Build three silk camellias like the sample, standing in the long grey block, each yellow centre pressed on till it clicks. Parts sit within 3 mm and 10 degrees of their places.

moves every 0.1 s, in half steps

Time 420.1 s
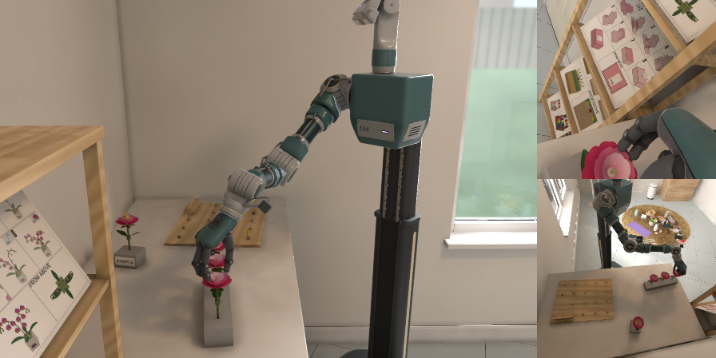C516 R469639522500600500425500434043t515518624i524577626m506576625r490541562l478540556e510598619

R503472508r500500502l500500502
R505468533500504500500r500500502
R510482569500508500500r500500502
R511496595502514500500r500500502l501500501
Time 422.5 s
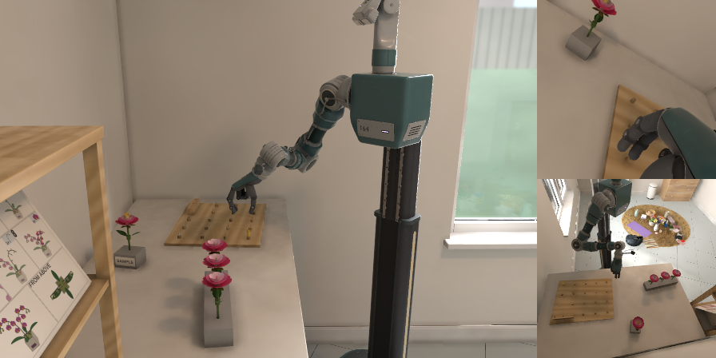C516 R478644647500600500406500533043t515518624i524577626m506576625r490540566l478539560e534612713

R509514603500532500500
R509516603500532500500
R511516603502532500500
R511516603502532500500e561474538
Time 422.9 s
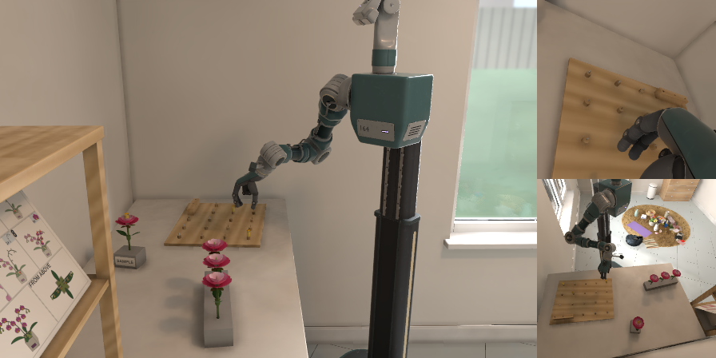C516 R479647670500600500416500555043t515518624i524577626m506576625r490540566l478539560e549607724

R509516603502530500500e559472533
R507516603502530500500e558476525
R507516603500530500500e557478519
R509516603500528500500e553480515
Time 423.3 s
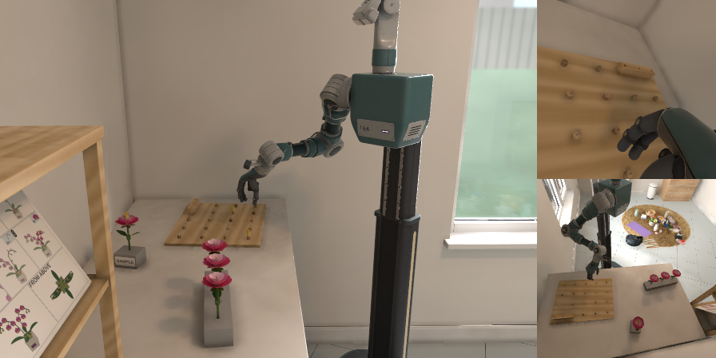C516 R481651693500600500431501572043t515518624i524577626m506576625r490540566l478539560e561602730

R509516603502528500500e547482512
R507516603502526500500e539482510
R507514603502524500500e534484507
R507514603502524500500e530486507
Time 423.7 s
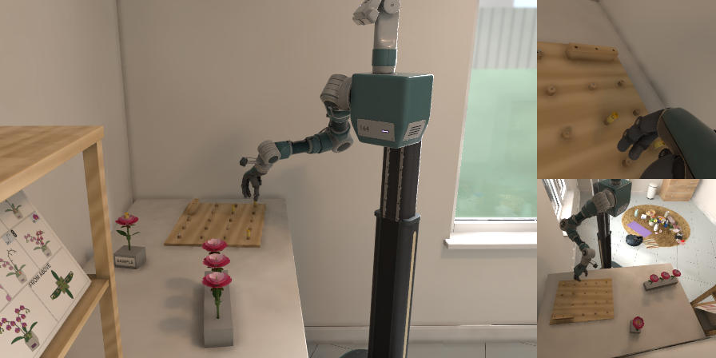C516 R483654717501600500446501584043t515518624i524577626m506576625r490540566l478539560e571598732

R507516603502522502500e524492502
R507516605502520502500e525510486
R507514603500520500500e517512486
R507516599500518500500
